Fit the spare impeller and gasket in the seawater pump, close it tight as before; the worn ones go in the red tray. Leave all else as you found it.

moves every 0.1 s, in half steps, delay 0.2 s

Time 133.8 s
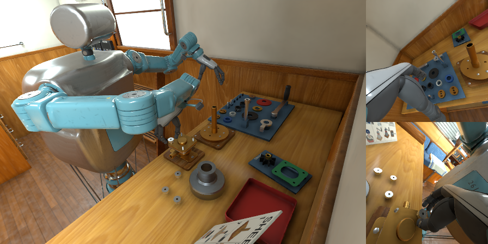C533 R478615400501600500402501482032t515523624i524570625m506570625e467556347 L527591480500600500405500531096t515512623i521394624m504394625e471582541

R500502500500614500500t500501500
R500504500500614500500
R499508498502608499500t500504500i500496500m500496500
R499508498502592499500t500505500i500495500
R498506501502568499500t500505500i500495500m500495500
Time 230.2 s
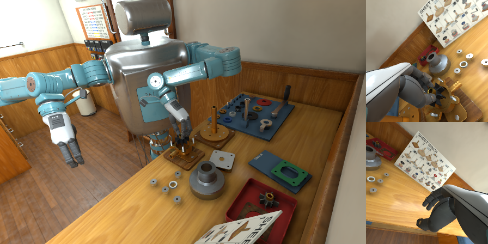C533 R415591353500600500544500410033t515523625i524571625m507571625e339555405 L490612401504600497425505566012t515470624i524443626m507443625e540554431

L502510499e496488499
Lt502488497m499505498e496492499
Lt502486496i499508497
Lm499506497
Lt502485496i498509497
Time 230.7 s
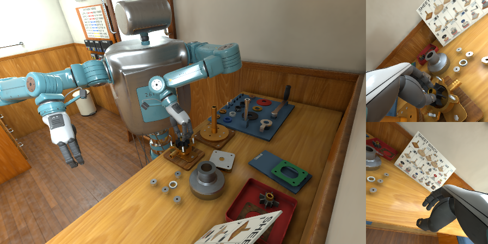C533 R415591353500600500544500410033t515523625i524571625m507571625e339555405 L491615401504600497425505566012t515470624i524443626m506443625e539551432

L500502500
L500506500
L502512499
L502520499t502484495
L500526500
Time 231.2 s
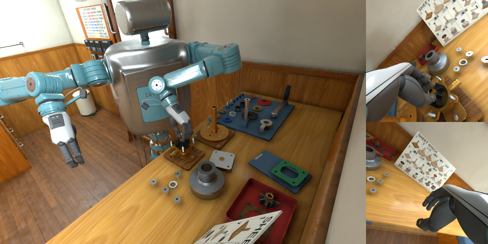C533 R415591353500600500544500410033t515523625i524571625m507571625e339555405 L491616401504600497425505566011t515470624i524443626m506444625e539552431

L502524499
L502520499
hold
hold
hold
